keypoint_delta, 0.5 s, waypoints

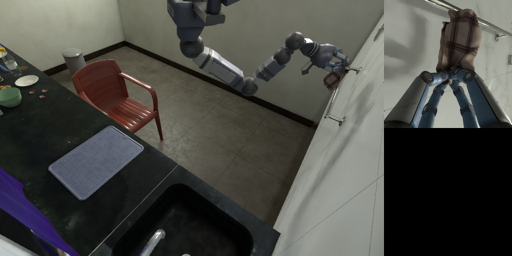R 675 409 821, 94 32 -10, 30 -67 68, 4, tips 0 -9 147, 10 0 146, 0 12 146, -12 2 148. Base. Camera 922, 4 71 70, 100 -5 0

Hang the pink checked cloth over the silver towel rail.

R555521457502497505498503499t500526481i466500473m500467474r538498470 B500500500
